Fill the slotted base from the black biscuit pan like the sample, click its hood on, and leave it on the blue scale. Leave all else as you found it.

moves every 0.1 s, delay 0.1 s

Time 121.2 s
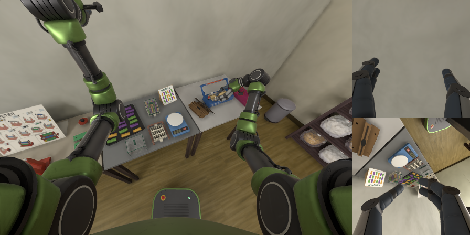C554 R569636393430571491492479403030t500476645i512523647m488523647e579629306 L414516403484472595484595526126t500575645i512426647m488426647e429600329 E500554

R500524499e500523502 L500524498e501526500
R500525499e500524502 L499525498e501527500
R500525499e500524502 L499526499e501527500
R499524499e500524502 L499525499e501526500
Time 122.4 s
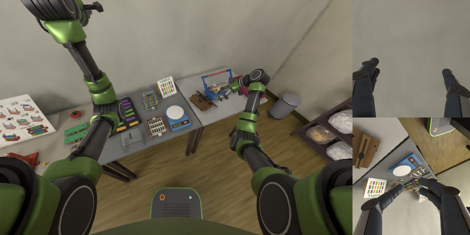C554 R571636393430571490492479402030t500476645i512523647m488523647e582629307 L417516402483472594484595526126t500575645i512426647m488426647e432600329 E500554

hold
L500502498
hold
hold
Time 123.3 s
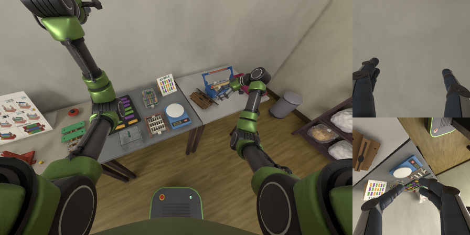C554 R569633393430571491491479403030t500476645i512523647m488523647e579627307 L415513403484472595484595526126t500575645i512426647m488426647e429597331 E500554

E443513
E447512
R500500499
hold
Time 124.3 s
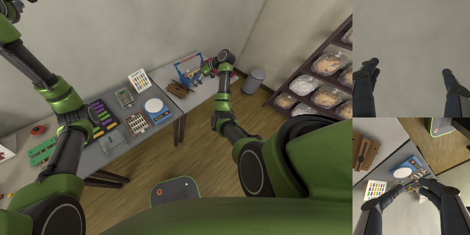C557 R527634406434571473517479404030t500476645i512523647m488523647e559628326 L375515376460472587478595521126t500575645i512426647m488426647e407598310 E486557

B506503510
B512507522
B520512536
B526517547
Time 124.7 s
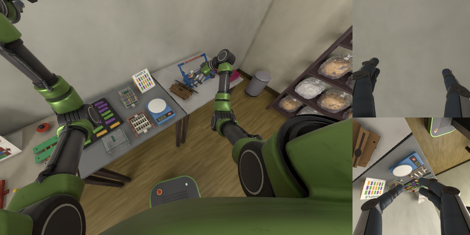C557 R523634408434570473518479404030t500476645i512523647m488523647e557629327 L372514376459471587477595521126t500575645i512426647m488426647e406598311 E486557

B531520557
B535523565
R499498497 B538526572
B541528576
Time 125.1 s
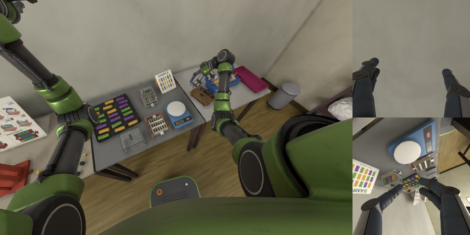C557 R521631407435571472518479404030t500476645i512523647m488523647e558625324 L369512376459472587478595520126t500575645i512426647m488426647e406595310 E486557

B541528578
B541528578
B540527577
B539526572
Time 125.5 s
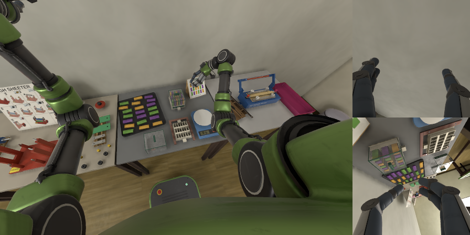C557 R523634412435571472519479404030t500476645i512523647m488523647e561628329 L371514380459472587477595520126t500575645i512426647m488426647e409598314 E486557

B535523566
B531520557
B525516548
B519512536
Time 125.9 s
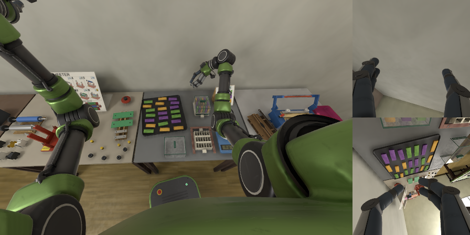C557 R523630407435571473517479404030t500475645i512523647m488523647e559624325 L371511377460472587478595521126t500575645i512426647m488426647e407594311 E486557

B513508524
B506504511
hold
hold
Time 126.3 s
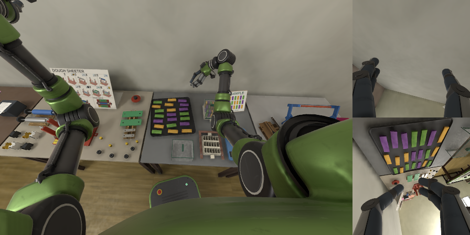C558 R530634403434571474515479403030t500475645i512523647m488523647e561628322 L378514375462472588478595521126t500575645i512426647m488426647e410598308 E486557

hold
hold
hold
hold
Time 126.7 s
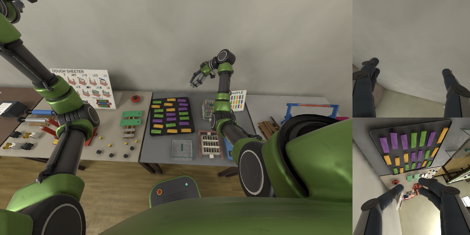C557 R528634403434571474516479403030t500475645i512523647m488523647e559628323 L375514375461472588478595521126t500575645i512426647m488426647e407598308 E486557

hold
hold
hold
hold
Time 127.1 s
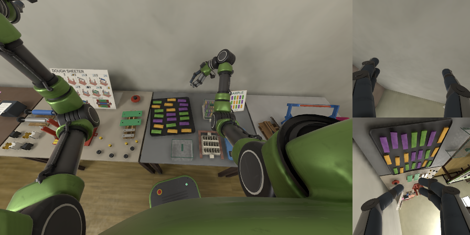C557 R528634403434571474516479403030t500475645i512523647m488523647e559628322 L376514374461472588478595521126t500575645i512426647m488426647e408598308 E486557

hold
R498495497500501500500
R496492495500503500500
R489495487500506501500
R480502479500508501500
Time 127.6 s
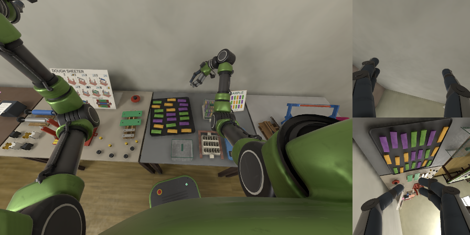C557 R528633402434571475515479403030t500475645i512523647m488523647e559628322 L376514375461472588478595521126t500575645i512426647m488426647e408598308 E486557

R468514468500510501500
R459525459500512501500
R452536452500512502500
R449542449500511502500
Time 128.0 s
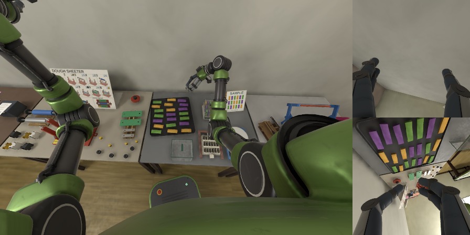C557 R517638392431570484502479402030t500475645i512523647m488523647e552642307 L376514374461472588478595521126t500575645i512426647m488426647e408598308 E486557

R448545449500510502500
R448547449499510501500
R449549450499510501500
R450551450500510501500
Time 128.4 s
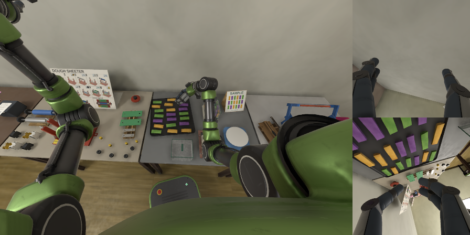C557 R502651378428569491492479402030t500475645i512523647m488523647e548651290 L376514375461472588478595521126t500575645i512426647m488426647e408598308 E486557

R452552452500511501500
R455551454500511502500
R461547460500511502500
R469542468500510502500
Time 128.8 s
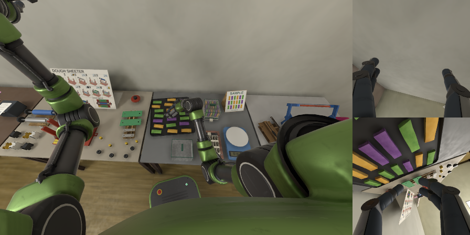C557 R485668363427568500480479404031t500475645i512523647m488523647e547657268 L376514375461472588478595521126t500575645i512426647m488426647e408598308 E486557

R479534478500508501500
R487525486500506501500
R494515492
R498508496
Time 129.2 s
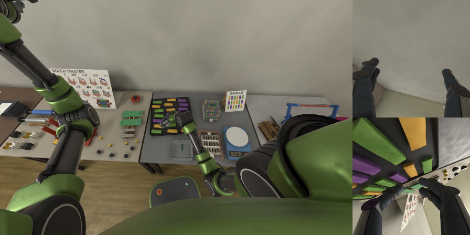C557 R478677356426567507471478407031t500475645i512523647m488523647e553654260 L378511376461472587478595521126t500575645i512426647m488426647e410594309 E486557

hold
hold
hold
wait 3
R501499500
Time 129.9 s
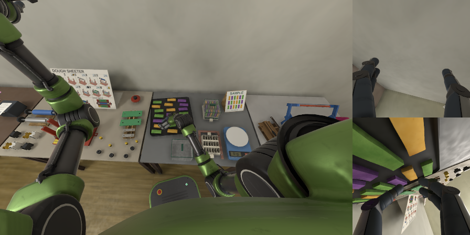C557 R476683354426567508470478407031t500475645i512523647m488523647e551658257 L376514375461472588478595521126t500575645i512426647m488426647e408598308 E486557

hold
R501499500
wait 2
R501502500500499500500
R501505500501498500500
R501512500501497500500
R501517500
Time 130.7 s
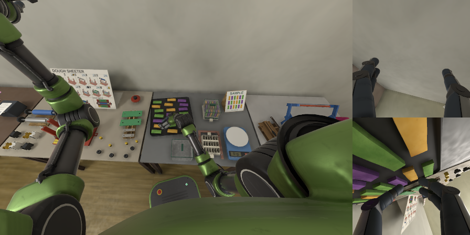C557 R478680356426567507472478407031t500475645i512523647m488523647e553654259 L378511376461472587478595521126t500575645i512426647m488426647e410594309 E486557

R501518500500498500500
R500515499t500504500i500496500m500496500
R500511499t500505500i500495500m500495500
R500507499t500505500i500495500m500495500
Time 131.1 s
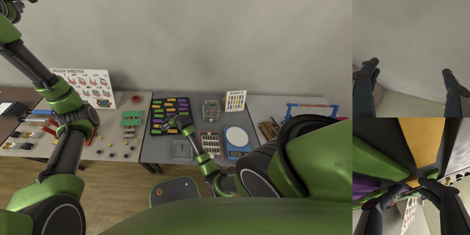C557 R476689354426567506473479406027t500477645i512521647m488521647e551658257 L376514375461472588478595521126t500575645i512426647m488426647e408598308 E486557

R501504499t500502500i500499500m500499500
Rt500504499i500496499m500498499
Rt500506497i500493497m500496498
hold
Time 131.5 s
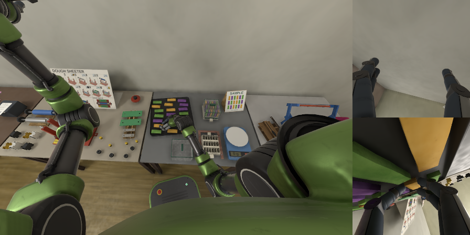C557 R478687356426567506474479406022t500480645i512521647m488518646e553654259 L378511376461472587478595521126t500575645i512426647m488426647e410594309 E486557

Rt500506498i500492498m500496499
Rt500505499
R501498499i500491498
R500494499
R500485499500500498500
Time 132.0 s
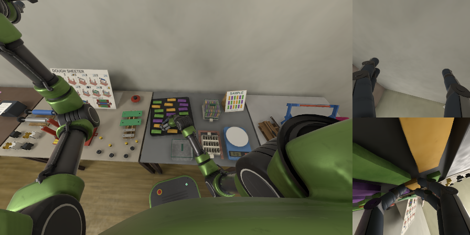C557 R478687356426567506474479406018t500481644i512521647m488513645e553654259 L378511376461472587478595521126t500575645i512426647m488426647e410594309 E486557

R501472499499500495500t500504499i500492498m500501500
R505461497499499489500t500502500i500494499m500503501
R511452493498499483500t500501500i500495499
R520448488497499476500t500502500
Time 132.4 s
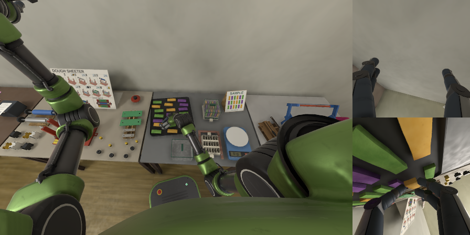C557 R477682354431572505472480406020t500480645i512520647m488515645e549657260 L376514375461472588478595521126t500575645i512426647m488426647e408598308 E486557

R532447482496499471500t500504499i500494498m500500501
R544450476495498467500t500505499i500493498m500499500
R555456471494498465500t500506498m500498499
R563465467494498464500i500492498m500498499
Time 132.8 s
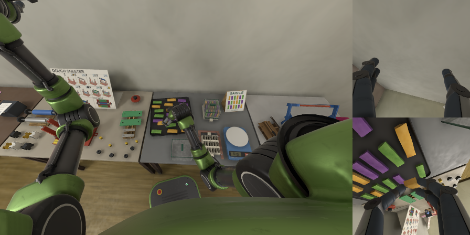C557 R486667349453588502468485406020t500481645i512520647m488516646e545657266 L376514375461472588478595521126t500575645i512426647m488426647e408598308 E486557

R568473464494498464500t500506498i500492497m500498499
R570481462495498465500i500491497
R571487462495498466500
R572493462495498466500
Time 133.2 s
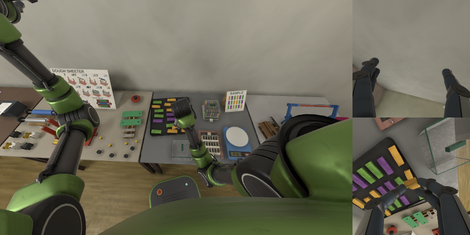C557 R508658338492600496465494406019t500481645i512520647m488514645e543656268 L376514375461472588478595521126t500575645i512426647m488426647e408598308 E486557

R572498462494498466500
R573503462494498465500
R572508462495498464500
R571513462495498465500
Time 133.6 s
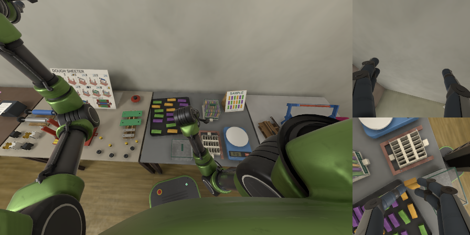C557 R532656326529595491466501406018t500481645i512520647m488513645e549658259 L376514375461472588478595521126t500575645i512426647m488426647e408598308 E486557

R568518464496498468500
R561523468496499475500
R550527474498499484500t500503499i500492498m500501501
R536527481499500491500t500501500i500494498m500502501
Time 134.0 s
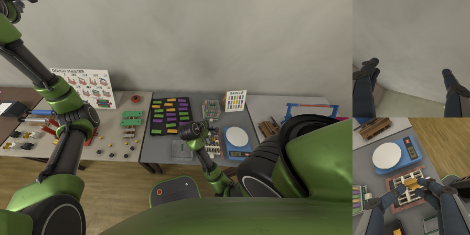C557 R557658316561578488471508405018t500481645i512520647m488513645e564652243 L378511376461472587478595521126t500575645i512426647m488426647e410594309 E486557

R522524488m500502501
R511518494
R505511497t500503499
hold
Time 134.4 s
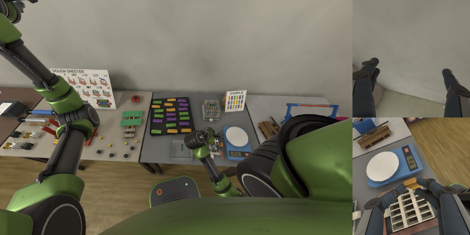C557 R567666312567573487471510405020t500480646i512520647m488515646e570649232 L378511376461472587478595521126t500575645i512426647m488426647e410594310 E486557

hold
hold
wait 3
R500500500500499500500
R500501501500498500500
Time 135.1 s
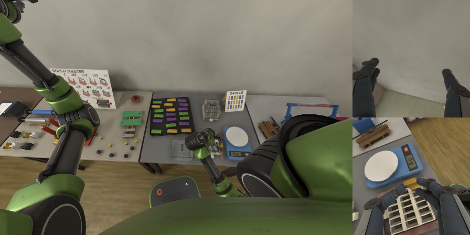C557 R567667311567573487471510405020t500480645i512520647m488515646e571649231 L378511376461472587478595521126t500575645i512426647m488426647e410594309 E486557

R500503501
R500505500
R501506499
R501506499
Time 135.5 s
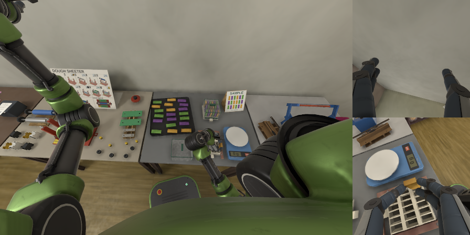C557 R567668312567573488473510404020t500480645i512520647m488515646e571649231 L378511376461472587478595521126t500575645i512426647m488426647e410594309 E486557

R501506498501500500500
R500506497503500500500
R500506497
R500506497504500500500
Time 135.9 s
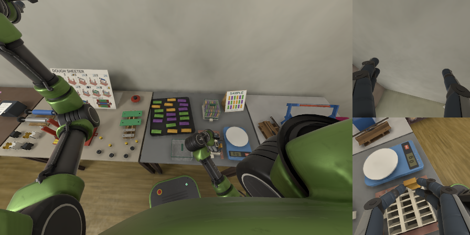C557 R567670312567573489473511404020t500480645i512520647m488515646e572648230 L378511376461472587478595521126t500575645i512426647m488426647e410594309 E486557

R500506497504500500500
R500506497504500500500
R501506497503500500500
R501506497
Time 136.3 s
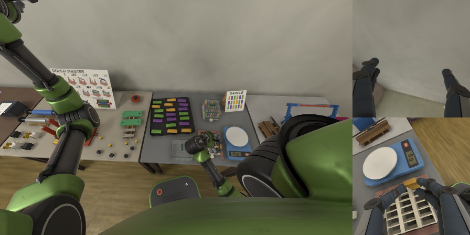C557 R567672311567573492473515405020t500480645i512520647m488515646e574647229 L378511376461472587478595521126t500575645i512426647m488426647e410594309 E486557

R500505498502500500500
hold
R500501499
hold
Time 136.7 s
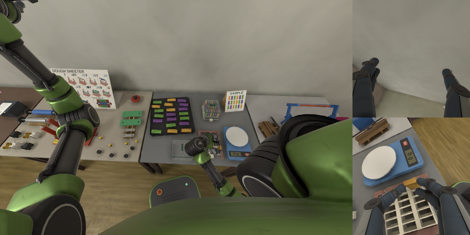C557 R567674311567574494473517405020t500480645i512520647m488515646e576647228 L378511376461472587478595521126t500575645i512426647m488426647e410594309 E486557

hold
Rt500502500i500498500
Rt500499500i500499500
Rt500498500i500501500m500502500
Rt500497500i500503500m500503500
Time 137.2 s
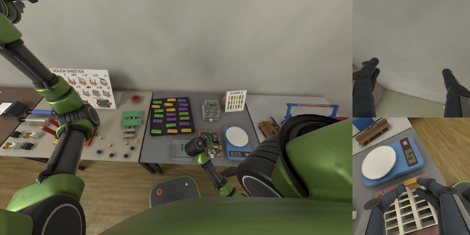C557 R567674310567574494473517405021t500479646i512520647m488515646e576647228 L378511376461472587478595521126t500575645i512426647m488426647e410594309 E486557

Rt500497500i500504500m500504500
Ri500503500m500505500
Ri500501500m500505501
hold
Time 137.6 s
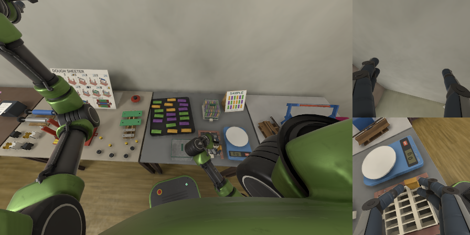C557 R567674310567574494473517405028t500476646i512524647m488519646e576647228 L378511376461472587478595521126t500575645i512426647m488426647e410594309 E486557

R499497499
R496493498m500502500
R489487502500499503500m500501500
R482480508500499508500
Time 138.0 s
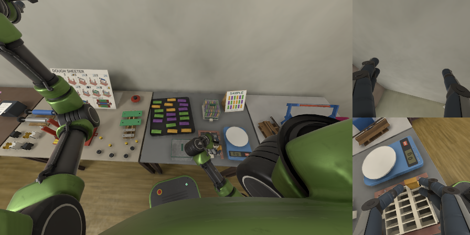C557 R567673310567574494473517405031t500476646i512524647m488523647e576647228 L378511376461472587478595521126t500575645i512426647m488426647e410594309 E486557

R471478518500499515500
R459480527501500524500
R448485535501500530500
R439488540502499533500
